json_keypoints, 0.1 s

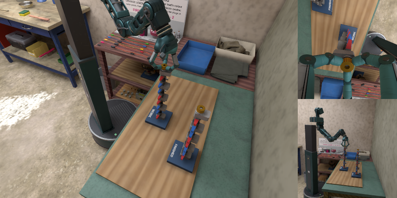R 103 -582 389, 0 0 -100, -24 97 0, 22, tips 0 -20 136, 17 10 135, -16 9 135. Base. Camera -300 -1049 842, 39 56 -73, 83 -56 2
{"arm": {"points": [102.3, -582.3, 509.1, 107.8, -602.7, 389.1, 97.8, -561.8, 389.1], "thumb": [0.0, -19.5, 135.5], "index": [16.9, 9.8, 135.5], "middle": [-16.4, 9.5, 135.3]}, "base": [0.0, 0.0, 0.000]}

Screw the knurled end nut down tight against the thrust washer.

{"arm": {"points": [100.7, -582.4, 509.9, 104.5, -595.2, 389.9, 97.9, -569.0, 389.9], "thumb": [0.0, -12.5, 131.0], "index": [7.4, 4.3, 129.0], "middle": [-7.4, 4.0, 129.3]}}
